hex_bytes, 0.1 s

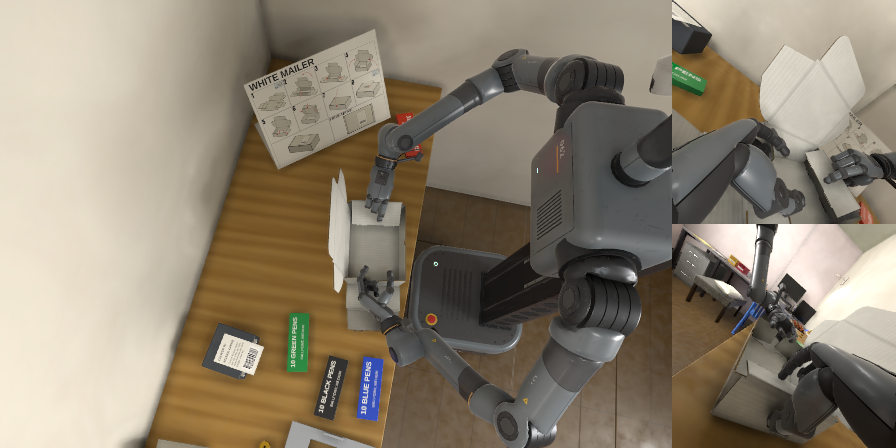R 120 1248 483, -10 95 -29, -27 -31 -91, 28, tips 16 17 124, 27 80 125, 6 44 72, -13 41 65. L 108 1236 283, 20 17 96, 98 -12 -18, 33, tips 19 -12 124, 26 -79 125, 6 -44 75, -13 -40 67. Base. Camera 1309, -1 94 33, 100 1 0

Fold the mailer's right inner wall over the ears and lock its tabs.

800800800800800800BCB8008008008008008008008008008008008007EE7F38037F87FE7FC9307FB80C7FE8007F3803800800800800800800800800800
